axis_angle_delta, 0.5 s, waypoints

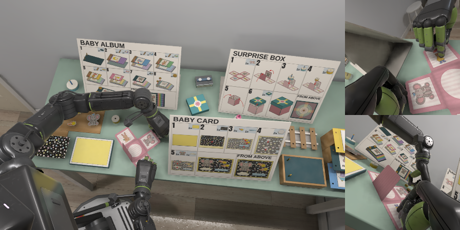R 363 138 11, 23 46 -86, 51 69 51, 0, tips 22 44 80, 18 46 124, 6 44 75, -10 40 66, -22 38 59. L 473 221 14, -7 9 -99, -37 92 10, 0, tips 21 -44 80, 17 -49 125, 6 -44 74, -10 -40 66, -22 -39 59. Base. Camera 328 -180 1147, 20 37 -91, 88 -47 0

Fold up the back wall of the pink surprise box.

right position: 0.2 -0.2 -0.6; rotation: -0.86 0.29 -0.42 0.7; thumb: 0.0 0.0 0.0; index: -0.1 0.2 0.1; middle: 0.0 0.0 0.1; ring: 0.0 0.0 0.0; little: 0.0 0.0 0.0
left position: -1.5 -0.1 2.4; rotation: 0.22 0.93 0.30 0.5; thumb: 0.0 0.0 0.1; index: 0.0 0.3 -0.1; middle: 0.0 0.0 0.0; ring: 0.0 0.0 0.0; little: 0.0 0.0 0.0
base: 0.0 0.0 0.0
